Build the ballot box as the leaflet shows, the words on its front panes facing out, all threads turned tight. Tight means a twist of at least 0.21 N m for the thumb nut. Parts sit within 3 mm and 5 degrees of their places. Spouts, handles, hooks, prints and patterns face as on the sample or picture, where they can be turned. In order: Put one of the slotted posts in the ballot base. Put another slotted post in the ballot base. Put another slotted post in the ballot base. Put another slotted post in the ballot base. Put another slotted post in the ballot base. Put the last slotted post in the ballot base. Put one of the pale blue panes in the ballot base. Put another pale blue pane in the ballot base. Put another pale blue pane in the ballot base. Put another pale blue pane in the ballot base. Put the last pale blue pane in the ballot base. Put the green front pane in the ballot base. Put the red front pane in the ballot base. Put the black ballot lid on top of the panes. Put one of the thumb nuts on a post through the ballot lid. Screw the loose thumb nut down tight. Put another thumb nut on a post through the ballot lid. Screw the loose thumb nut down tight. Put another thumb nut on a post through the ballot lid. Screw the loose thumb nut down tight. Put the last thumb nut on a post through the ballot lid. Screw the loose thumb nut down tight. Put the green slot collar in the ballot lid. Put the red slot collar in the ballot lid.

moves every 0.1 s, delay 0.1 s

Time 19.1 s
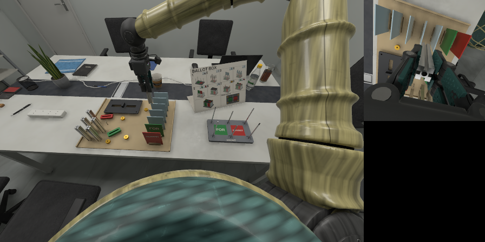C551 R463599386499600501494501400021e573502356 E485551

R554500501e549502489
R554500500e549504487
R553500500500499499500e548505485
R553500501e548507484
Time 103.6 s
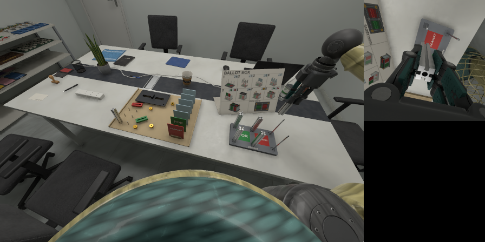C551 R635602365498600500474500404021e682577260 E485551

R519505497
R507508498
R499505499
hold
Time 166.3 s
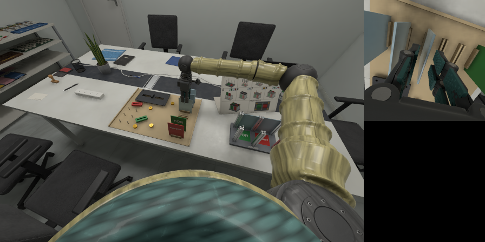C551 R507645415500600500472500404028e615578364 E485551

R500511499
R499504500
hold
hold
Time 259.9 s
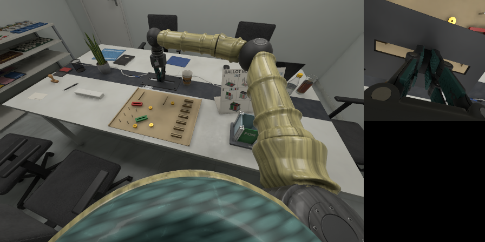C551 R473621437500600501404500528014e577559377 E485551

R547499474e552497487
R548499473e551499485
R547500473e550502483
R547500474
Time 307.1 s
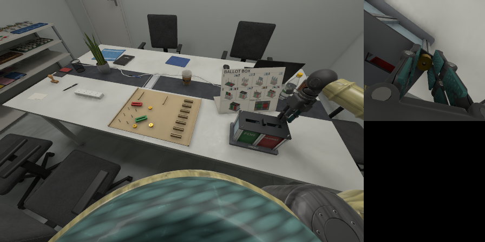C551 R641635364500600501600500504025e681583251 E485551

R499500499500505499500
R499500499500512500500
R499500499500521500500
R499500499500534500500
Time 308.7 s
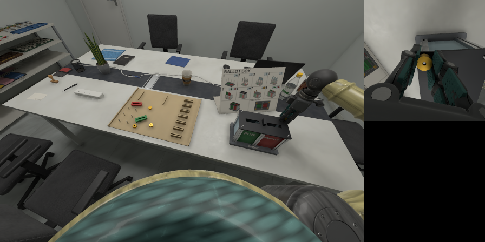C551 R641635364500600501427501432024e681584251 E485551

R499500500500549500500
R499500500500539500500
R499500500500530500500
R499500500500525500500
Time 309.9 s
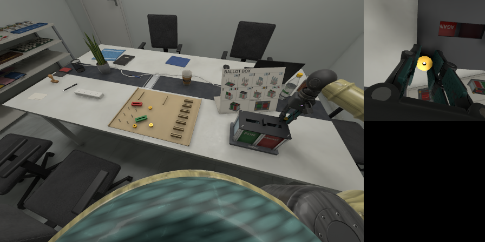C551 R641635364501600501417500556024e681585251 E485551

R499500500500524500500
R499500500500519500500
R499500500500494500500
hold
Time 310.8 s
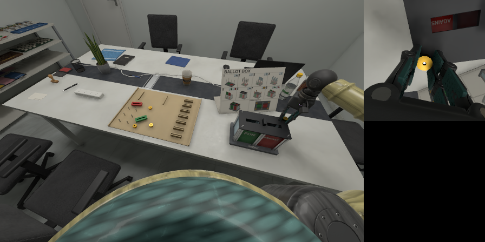C551 R641635364500600501425500566025e682585251 E485551

hold
hold
hold
hold
hold
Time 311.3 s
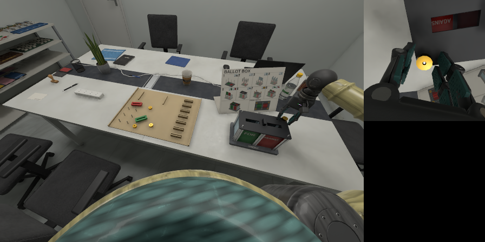C551 R641635364500600501425500566044e681585251 E485551

R499500499
R500500499
hold
R500499500
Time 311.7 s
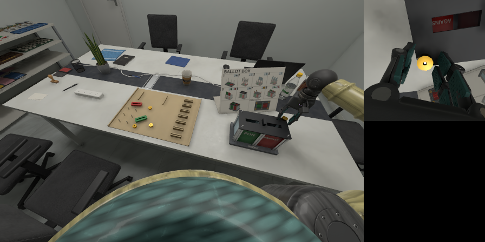C551 R641635364500600501425500566044e681585251 E485551

hold
hold
R499494500500499499500
R498487500500497499500
R494479500500495500500
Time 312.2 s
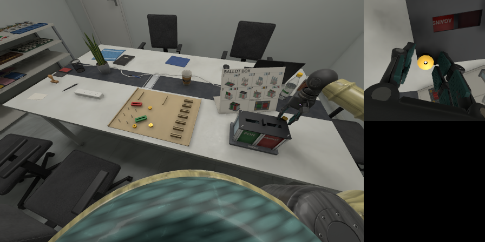C551 R641633364501600501424500565044e681585252 E485551

R489476500500493500500
R483482501500491500500
R477492502500490500500
R469498502500489500500
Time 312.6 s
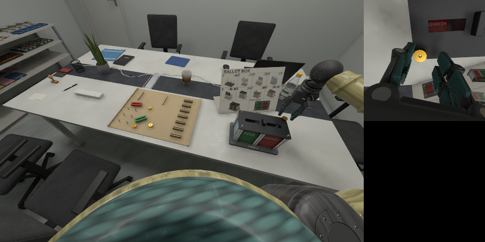C551 R635625365500600501417500556044e680584255 E485551

R461501502500488500500
R452502504500487500500
R447503505500486500500
R445503505500485500500
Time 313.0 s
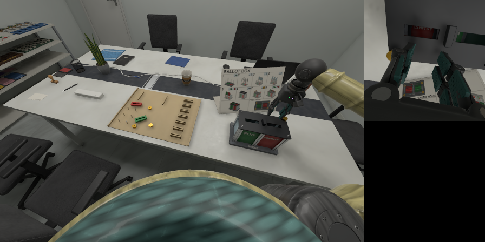C551 R617626366501600501408500539044e679581267 E485551

R445503504500485501500
R445503504499485501500
R447503504499486501500
R447503505500486501500
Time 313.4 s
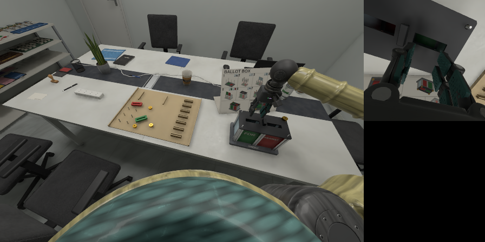C551 R595627369501600501401501517044e677576286 E485551

R448504505500485501500
R447503505500485501500
R445501504500485501500
R444501504500485500500
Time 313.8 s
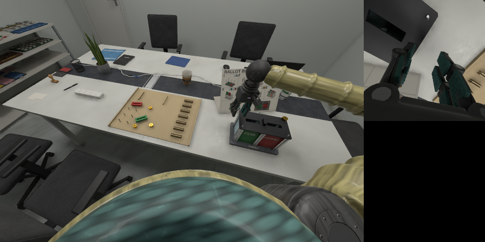C551 R571628371500600501400500494044e669570307 E485551

R445502504500485500500e472490550
R445503505500485501500e469494549
R446503505500485501500
R446502505500485501500
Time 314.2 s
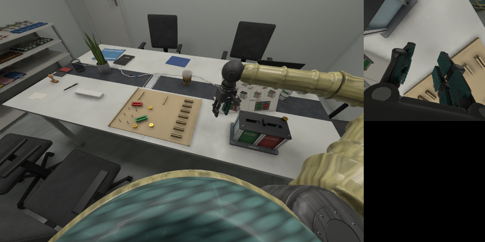C551 R547630374500600500404500471044e655566330 E485551

R445502505500486501500
R446502505501486500500e459493542
R446502505501485500500e456494540
R445502505500485501500e454497538
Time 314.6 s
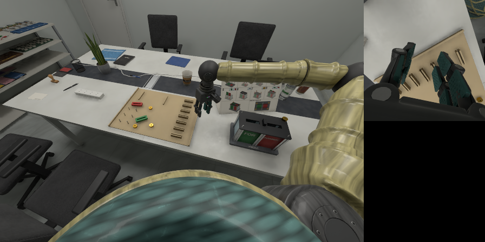C551 R523630376501600501413501451044e636561349 E485551

R445502505500485501500e453497535
R446503504500485501500e451498532
R446502504500485501500e451497529
R446502505500485500500e449498527
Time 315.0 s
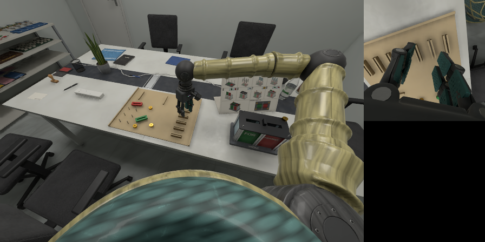C551 R499632378500600500427500432044e614560364 E485551

R446502505501485500500e449499524
R446503505501486501500e449501521
R448503505500486501500e451503518
R455503504500484501500e456503514
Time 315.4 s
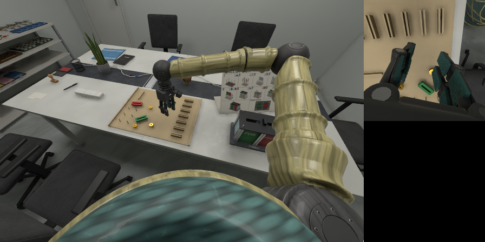C551 R475633381500600500444500417044e591560374 E485551

R464505503500484501500e464504510
R472506503501486501500e472505507
R476510503501488501500e476506505
R475521503500489500500e474513506
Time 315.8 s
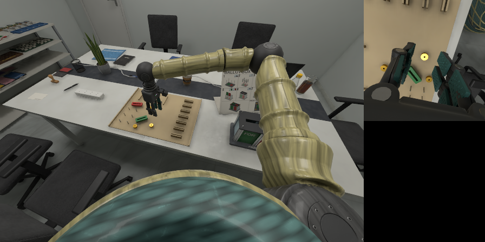C551 R460636382500600500464500407044e577562377 E485551

R474531502500489500500e474517506
R480538501500489501500e480519504
R489540501501490501500e487522503
R497529501501494501500e495517501
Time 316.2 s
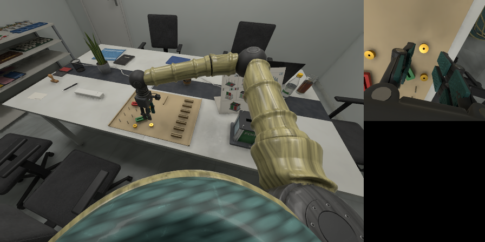C551 R451649383500600500480500402044e568570379 E485551

R500518500e499509501
R500510499500499500500e500506500
hold
hold
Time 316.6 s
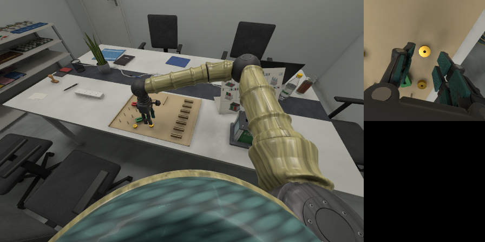C551 R450657383500600500484500401044e567573380 E485551

hold
hold
hold
R501500500
hold
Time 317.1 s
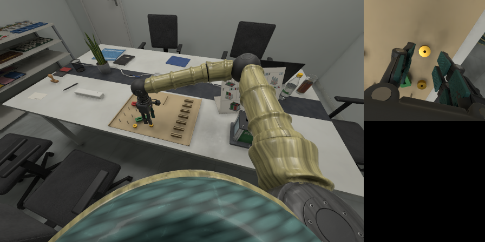C551 R450656383500600500484500401044e567573379 E485551

hold
R500500499
hold
R500500500
R500503500
R500509500500501500500
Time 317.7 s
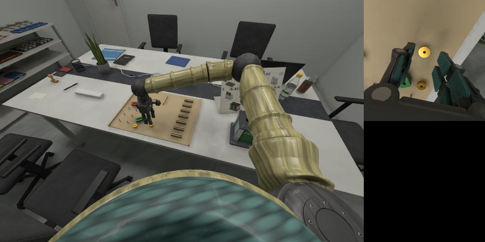C551 R450657383500600500484500401044e567573379 E485551

R499518500
R499528499e496518500
R499529499e496519500
R500522499500501500500e496512500
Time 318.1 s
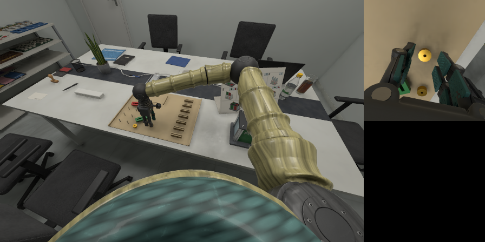C551 R450667383500600500483500401044e566580380 E485551

R500512500e498507500
R500503500
R500501500
R500500500
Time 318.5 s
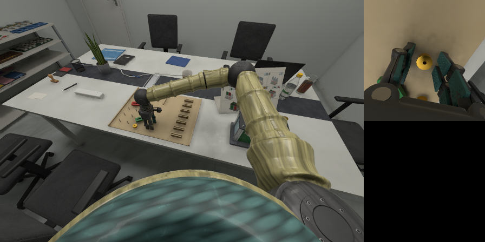C551 R450671383500600500482500402044e565581380 E485551

R500500500500500500460
R500500500500500500460
R500499500500500500460
R500499500500500500474
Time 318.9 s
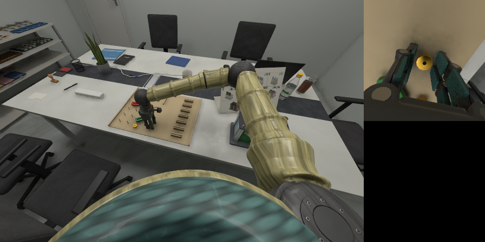C551 R450671383500600500482500402025e565581380 E485551

hold
hold
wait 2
R499495499
R499488499
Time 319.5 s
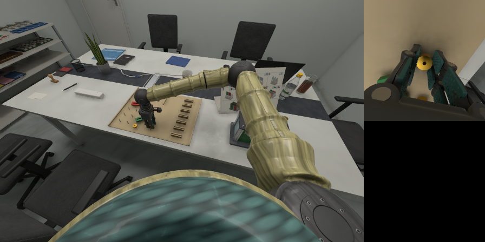C551 R450670383500600500482500402024e565580379 E485551

R500477500e503490500
R500467500500498500500e504484500
R500459500500493500500
R500453500500488499500e504474499
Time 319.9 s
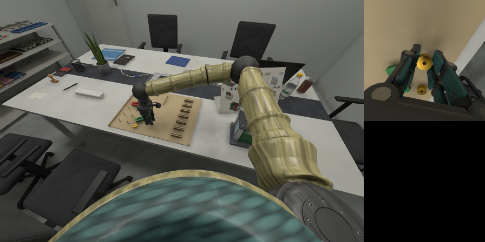C551 R450656383499600500487500401024e567572379 E485551

R500450500500484499500e503478499
R502452499499482500500e506477498
R506455499499482500500e510475497
R511459498500483500500e514480496
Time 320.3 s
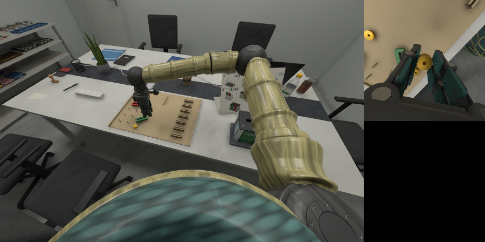C551 R451636383500600500513500401024e570562379 E485551

R516461499500483500500e519481495
R521467497499483499500e521487495
R524474497500483499500
R526481497500483500500
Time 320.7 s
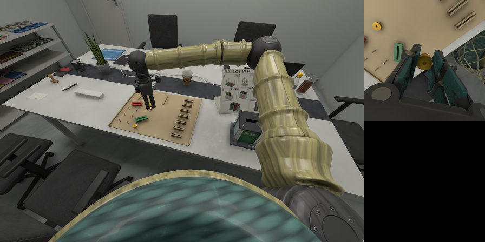C551 R460621382500600500538500408024e579556376 E485551

R529487496499483500500e529496492
R533488497499483499500e533499491
R539492496500483499500e537503489
R544496494500482500500e544502485
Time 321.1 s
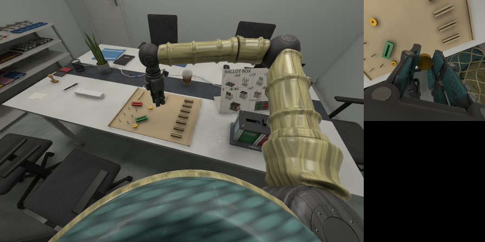C551 R475616380500600500561500421024e594555372 E485551

R549499493499483500500e546505482
R551499494499483499500e549504479
R551500494500482499500e549504476
R552500494500482499500e550506473
